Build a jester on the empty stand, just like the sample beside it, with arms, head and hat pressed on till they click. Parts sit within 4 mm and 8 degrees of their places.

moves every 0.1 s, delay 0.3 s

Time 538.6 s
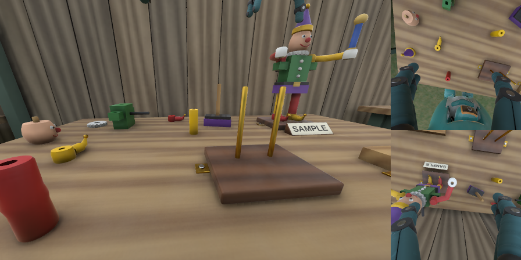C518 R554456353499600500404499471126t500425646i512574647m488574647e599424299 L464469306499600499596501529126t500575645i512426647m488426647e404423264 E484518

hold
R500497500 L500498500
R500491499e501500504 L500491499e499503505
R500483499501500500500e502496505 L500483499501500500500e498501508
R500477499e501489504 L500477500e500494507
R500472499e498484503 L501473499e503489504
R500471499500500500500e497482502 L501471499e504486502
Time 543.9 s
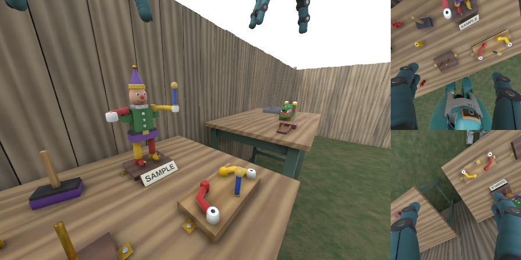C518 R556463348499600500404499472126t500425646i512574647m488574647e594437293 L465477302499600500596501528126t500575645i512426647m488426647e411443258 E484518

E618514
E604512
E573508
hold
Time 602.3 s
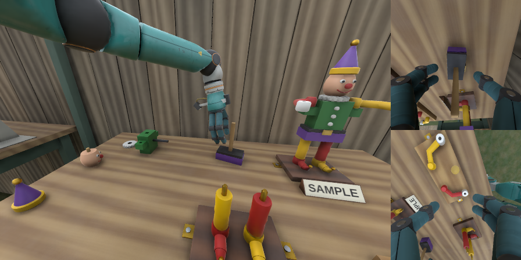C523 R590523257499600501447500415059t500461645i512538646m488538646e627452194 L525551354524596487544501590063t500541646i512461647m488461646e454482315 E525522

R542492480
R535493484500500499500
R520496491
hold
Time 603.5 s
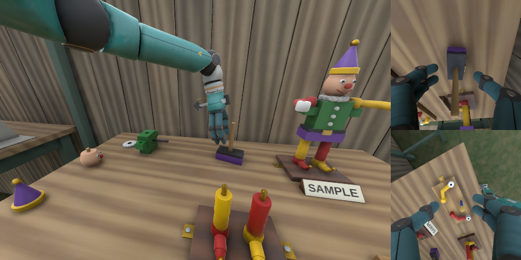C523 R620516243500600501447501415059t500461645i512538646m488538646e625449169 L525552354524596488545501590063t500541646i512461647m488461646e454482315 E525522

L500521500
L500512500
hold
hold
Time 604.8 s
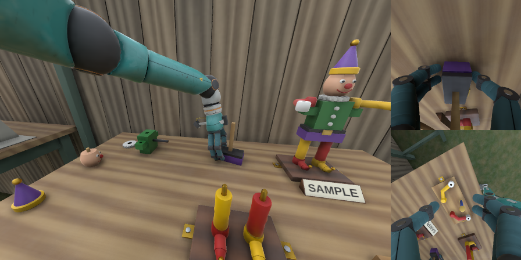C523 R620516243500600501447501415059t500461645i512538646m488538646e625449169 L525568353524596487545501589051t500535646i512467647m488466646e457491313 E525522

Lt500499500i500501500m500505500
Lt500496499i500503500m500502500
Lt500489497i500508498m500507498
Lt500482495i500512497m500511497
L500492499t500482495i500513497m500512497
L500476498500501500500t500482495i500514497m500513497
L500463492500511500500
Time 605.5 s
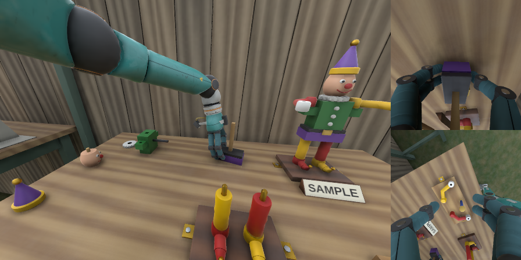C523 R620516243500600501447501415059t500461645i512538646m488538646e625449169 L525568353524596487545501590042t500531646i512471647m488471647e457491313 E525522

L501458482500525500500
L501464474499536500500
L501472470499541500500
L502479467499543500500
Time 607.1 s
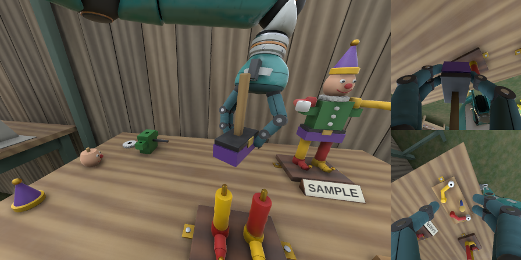C523 R620516243500600501447501415059t500461645i512538646m488538646e625449169 L526531309479596482567501426040t500529645i512471647m488472647e464471314 E525522

L500502462499537500500e515492493
L500514470499527500500
L500523484500513501500
L500520495500504500500
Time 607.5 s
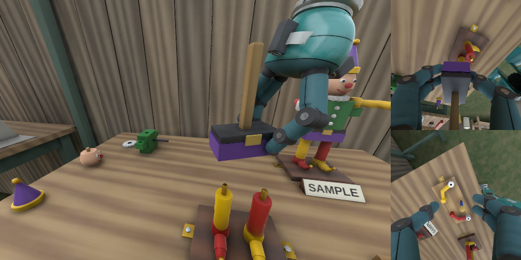C523 R620516243500600501447500415059t500461645i512538646m488538646e625449169 L526524294472596498509501400040t500529645i512471647m488472647e470462311 E525522

L500510499499501500500
hold
hold
hold
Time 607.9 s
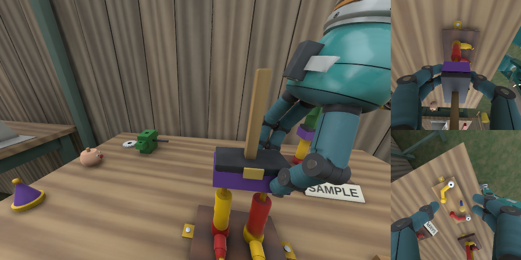C523 R620516243500600501447500415059t500461645i512538646m488538646e625449169 L527532285472596505483500401040t500529645i512471647m488472647e474465310 E525522

L501503501501500501500
L502507501501500502500
L501507500501500502500
L501505500
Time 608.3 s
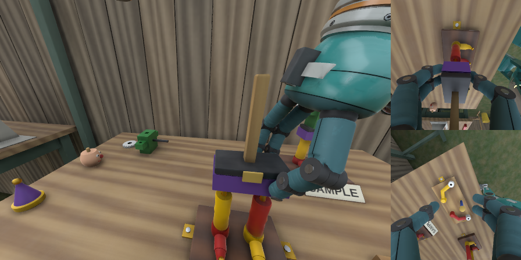C523 R620516243500600501447501415059t500461645i512538646m488538646e625449169 L526532285472596505483500401040t500529645i512471647m488472647e474466310 E525522

L500505500
L500507500
L500511500
L500513500
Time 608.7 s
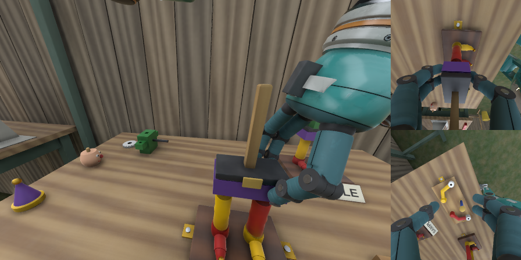C523 R620516243500600501447501415059t500461645i512538646m488538646e625449169 L527535286470595506483501401040t500529645i512471647m488472647e476467309 E525522

L500509500
L500503500
hold
hold
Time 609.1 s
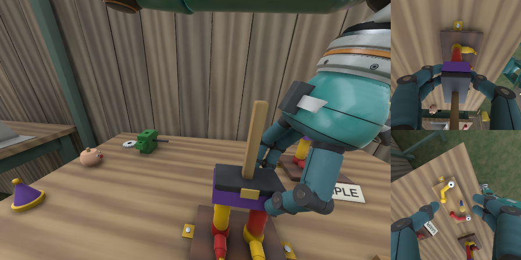C523 R620516243500600501447501415059t500461645i512538646m488538646e625449169 L527540286470595506483501401040t500529645i512471647m488472647e476470309 E525522

Lt500487497i500510498m500510498
Lt500496499i500504499m500503499
Lt500501500i500499500m500499500
Lt500502500i500498500m500498500
Lt500503500i500497500m500497500
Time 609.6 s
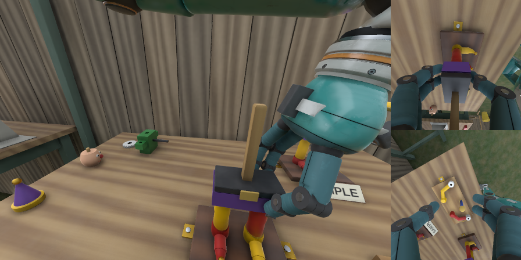C523 R620516243500600501447501415059t500461645i512538646m488538646e625449169 L527540286470595506483501401040t500529645i512471647m488472647e476470309 E525522

Lt500504500i500496500m500496500
Lt500509500i500492500m500491500
Lt500507500
Lm500495500
hold
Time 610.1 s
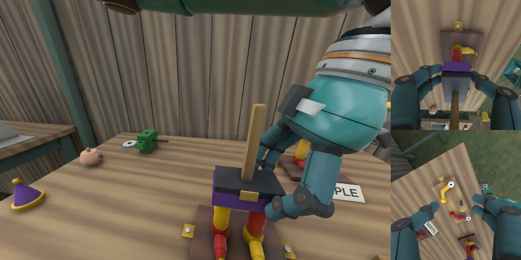C523 R620516243500600501447501415059t500461645i512538646m488538646e625449169 L527540286470595506483501401049t500534646i512467647m488468647e476470309 E525522

L501498500
L505486500
L509472503500499500500
L511467515500497499500
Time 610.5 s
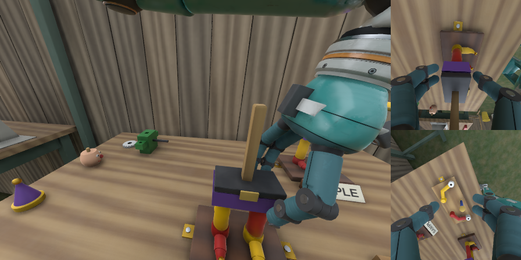C523 R620516243500600501447501415059t500461645i512538646m488538646e625449169 L527540286470595506483501401061t500540646i512462647m488462647e476470309 E525522

L511471530500493499500
L508483543500488498500
L505494550500485497500
L501501553500482496500
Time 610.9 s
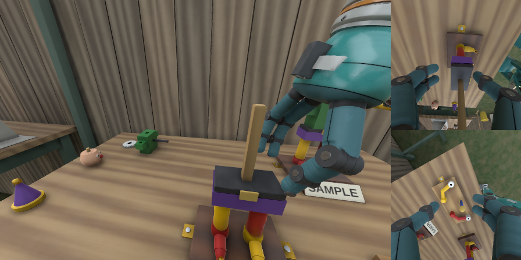C523 R620516243500600501447501415059t500461645i512538646m488538646e625450169 L531529290470595505486501401061t500540646i512462647m488462647e477465309 E525522

L499502553500481496500
L493503552501480496500
L486503550502480496500
L477503547502480496500
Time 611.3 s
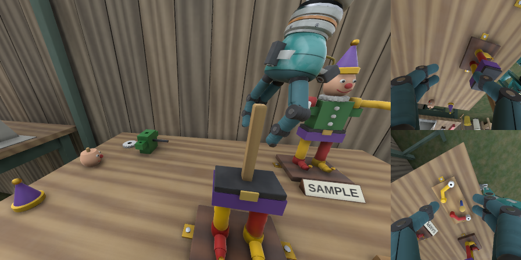C523 R620516243500600501447501415059t500461645i512538646m488538646e625449169 L532527311474597498511500401061t500540646i512462647m488462647e473464310 E525522

L470503542502481496500
L463503537502481496500
L457503531502481497500
L454503525502480497500
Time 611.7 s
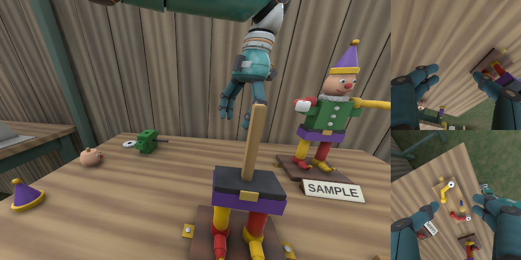C523 R620516243500600501447501415059t500461645i512538646m488538646e625449169 L525528332481598492539500408061t500540646i512462647m488462647e466466313 E525522

L452503521502480497500
L452503520503480497500
L452503520503481498500e455495497
L452502521503481498500
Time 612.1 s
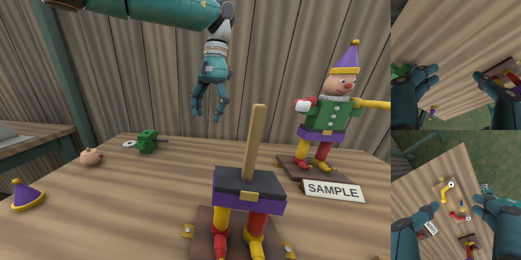C523 R620516243500600501447501415059t500461645i512538646m488538646e625449169 L506529344489599491564501424061t500540646i512462647m488462647e448466316 E525522

L452502521503480498500
L451503520503480498500
L451503520503481498500
L452504520503481499500
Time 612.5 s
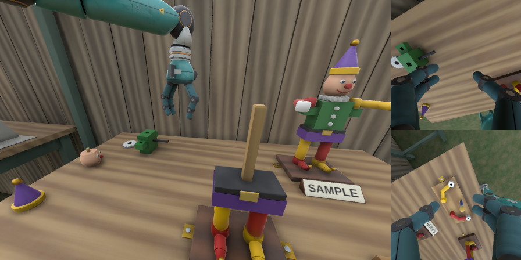C523 R620516243500600501447501415059t500461645i512538646m488538646e625450169 L485530353495600493584501446061t500540646i512462647m488462647e429465315 E525522

L454507519503482499500
L459517517503486499500
L468527514502491500500
L481532508501495500500
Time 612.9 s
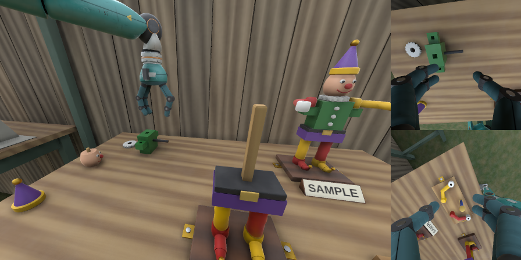C523 R620516243500600501447501415059t500461645i512538646m488538646e625450169 L464532361498600497596501472061t500540646i512462647m488462647e414465311 E525522

L492529504
L498517501
L500506500
hold
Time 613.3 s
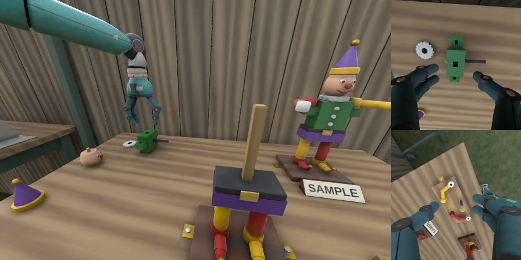C523 R620516243500600501447501415059t500461645i512538646m488538646e625449169 L452543366499600499599500484061t500540646i512462647m488462647e407469309 E525522

hold
L500510500
L501519501
L500523501
L500519501e504505502
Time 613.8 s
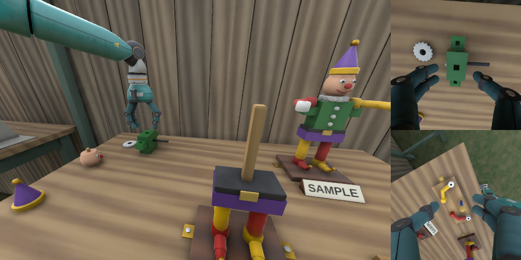C523 R620516243500600501447501415059t500461645i512538646m488538646e625450169 L452546366499600499599501484061t500540646i512462647m488462647e408471309 E525522

L500511500
hold
hold
hold
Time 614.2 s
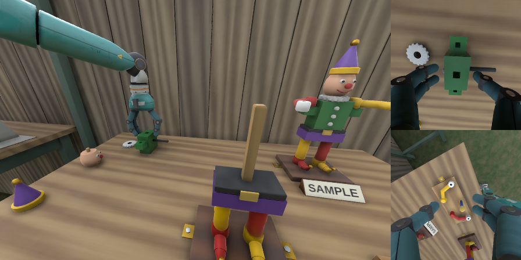C523 R620516243500600501447501415059t500461645i512538646m488538646e625449169 L452555366499600499599501484061t500540646i512462647m488462647e409474310 E525522

Lt500496500i500504500m500504500
Lt500495500i500505500m500505500
Lt500495500i500505500m500505500
Lt500495500i500505500m500505500
Lt500495500i500505500m500505500
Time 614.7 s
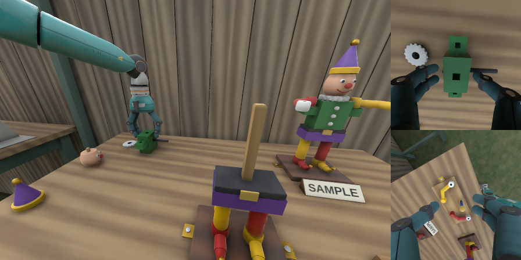C523 R620516243500600501447501415059t500461645i512538646m488538646e625449169 L452555366499600499599501484060t500539646i512462647m488462647e409474310 E525522

Lt500495500i500505500m500505500
Lt500495500i500505500m500505500
Lt500495500i500505500m500505500
Lt500500499i500505500m500505500
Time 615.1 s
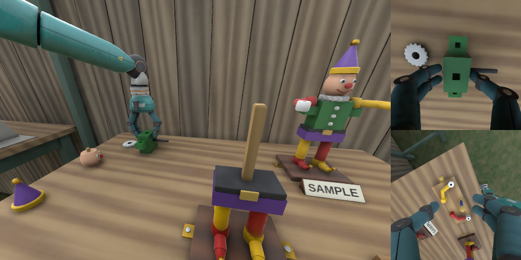C523 R620516243500600501447501415059t500461645i512538646m488538646e625449169 L452555366499600499599501484048t500533646i512468647m488468647e409474310 E525522

Lt500494499i500504499m500504499
Lt500484495i500511497m500511497
Lt500473490i500518494m500518494
L500497500t500472489i500520493m500520493
L502484498t500472489i500521493m500521493
L505470494500499500500t500473490
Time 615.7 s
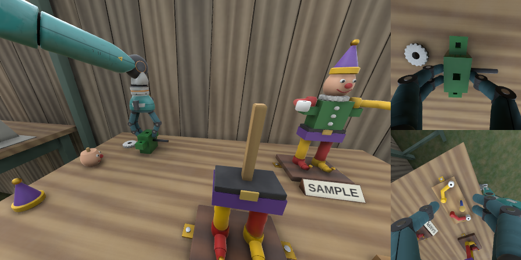C523 R620516243500600501447501415059t500461645i512538646m488538646e625449169 L452555366499600499599501484039t500530646i512473647m488473647e409474310 E525522

L513464484500496500500
L521465474500491500500
L526467468500486500500
L528469466500482500500
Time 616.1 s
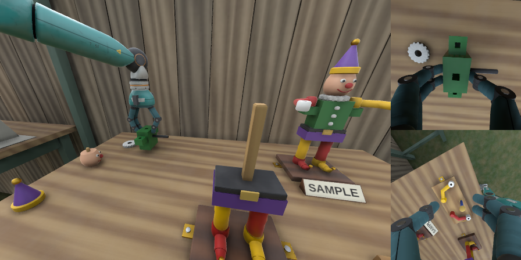C523 R620516243500600501447501415059t500461645i512538646m488538646e625449169 L453549365499600499599501484038t500528645i512473647m488473647e408471309 E525522

L528470466500479500500
L528470466499478500500
L528470465499478500500
L528469465499478500500
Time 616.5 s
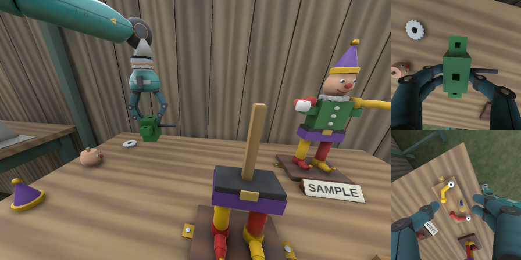C523 R620516243500600501447501415059t500461645i512538646m488538646e625449169 L464535353499600500600501503038t500528645i512473647m488473647e406464308 E525522

L528469466500478500500e512483502
L528470466500478500500e514483502
L528470466499478500500e517484503
L529469466499478499500e520484503
